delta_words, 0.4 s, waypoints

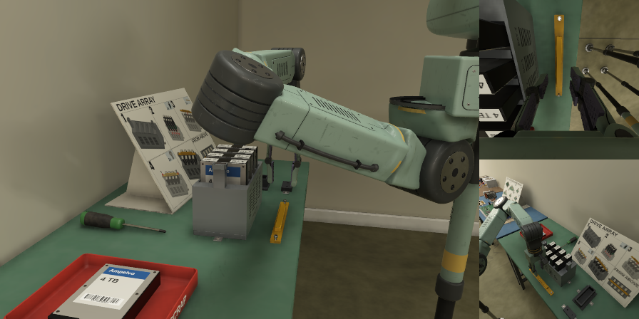R 99 271 849, 0 100 0, 98 0 -20, 40. Base. Camera 385, 0 27 96, 100 -1 0

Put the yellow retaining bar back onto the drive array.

R down 90 tipaway 0
